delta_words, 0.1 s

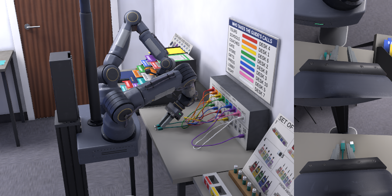R 53 909 1692, -68 68 -27, -36 1 93, 22. L -15 793 1767, -48 87 -14, -27 0 96, 28. Base. Camera 938, -1 40 91, 100 3 0

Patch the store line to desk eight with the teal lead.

R left 3 down 10 near 1 tipaway 0 L right 0 B500500500
